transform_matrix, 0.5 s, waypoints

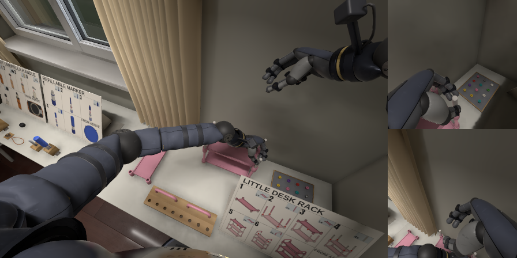R 501 -113 567, 0 59 -81, 100 0 0, 24, tips 15 27 124, 24 66 125, 6 66 125, -10 40 66, -21 39 59. L 475 -186 222, -34 -42 -84, -74 67 -3, 15, tips 14 -32 124, 23 -62 125, 6 -62 125, -10 -43 56, -22 -42 51. Base. Camera 123 13 846, 59 10 -80, 18 -98 0
right matrix: 0.004 1.000 0.001 0.501 0.806 -0.004 0.592 -0.113 0.592 -0.002 -0.806 0.567; gripper: 0.024; thumb: 0.015 0.027 0.124; index: 0.024 0.066 0.125; middle: 0.006 0.066 0.125; ring: -0.010 0.040 0.066; little: -0.021 0.039 0.059
left matrix: -0.573 -0.744 -0.344 0.475 -0.614 0.668 -0.421 -0.186 0.543 -0.030 -0.839 0.222; gripper: 0.015; thumb: 0.014 -0.032 0.124; index: 0.023 -0.062 0.125; middle: 0.006 -0.062 0.125; ring: -0.010 -0.043 0.056; little: -0.022 -0.042 0.051
base: 0.000 0.000 0.000

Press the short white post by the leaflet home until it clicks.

left gripper: 0.024; thumb: 0.015 -0.027 0.124; index: 0.023 -0.066 0.125; middle: 0.007 -0.066 0.125; ring: -0.010 -0.040 0.065; little: -0.022 -0.039 0.058
